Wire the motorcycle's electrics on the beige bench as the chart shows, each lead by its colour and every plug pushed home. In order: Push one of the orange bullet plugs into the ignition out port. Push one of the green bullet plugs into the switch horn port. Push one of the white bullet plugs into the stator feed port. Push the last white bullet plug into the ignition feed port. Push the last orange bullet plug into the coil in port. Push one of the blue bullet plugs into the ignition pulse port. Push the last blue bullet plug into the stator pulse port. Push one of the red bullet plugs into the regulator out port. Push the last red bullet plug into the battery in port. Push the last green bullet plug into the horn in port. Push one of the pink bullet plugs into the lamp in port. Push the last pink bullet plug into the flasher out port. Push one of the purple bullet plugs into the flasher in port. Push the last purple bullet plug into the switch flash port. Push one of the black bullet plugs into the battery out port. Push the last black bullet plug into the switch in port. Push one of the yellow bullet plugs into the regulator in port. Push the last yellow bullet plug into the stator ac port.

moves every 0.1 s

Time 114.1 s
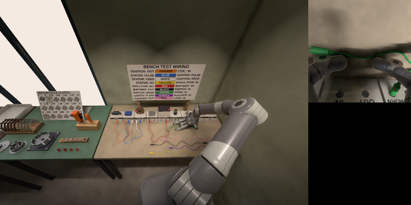C543 R579724405488598513401490488041t500467658i530616664m500531660r470625657e596586327

R501500484i500505496
R500500478i500506495
R500499475
R500499475i500505496
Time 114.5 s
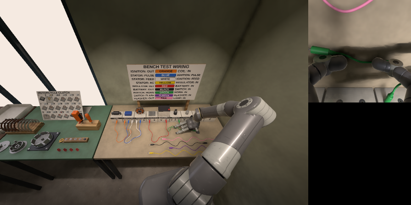C543 R579724395489598513401490488041t500467658i530619662m500531660r470625657e597581323

R500500479i500505496
R501501482i500505496
R500500488i500503497
R499499492
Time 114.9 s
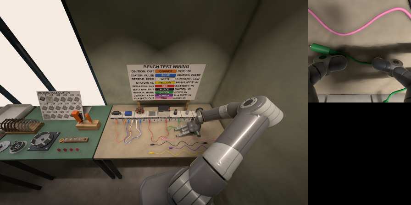C543 R579724388488598513401490488041t500467658i530623658m500531660r470625657e597578320

R500493498
R502487502499502500500
R507486501497513500500e498491495
R512489498496525500500e493489499
